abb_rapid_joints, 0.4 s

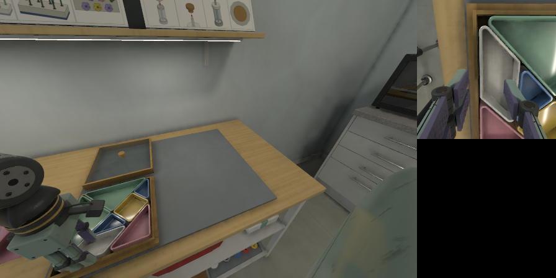R joints -95 104 61 134 59 99 58, 495 117 77, 0 0 -100, 97 -23 0, 42. Torso joints 574. Base. Camera 228 -50 472, 68 -47 -56, -57 -82 0
MoveAbsJ [-95.2,104.3,61.4,134.2,59.4,99.2,58.4], vmax, fine, tool0;
g_MoveTo 42.0;
Set_torso [573.8];
Set_base [0.0,0.0,0.0];

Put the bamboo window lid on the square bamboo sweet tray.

MoveAbsJ [-79.6,109.6,67.7,119.9,61.6,98.2,57.3], vmax, fine, tool0;
Set_base [0.0,0.2,0.0];
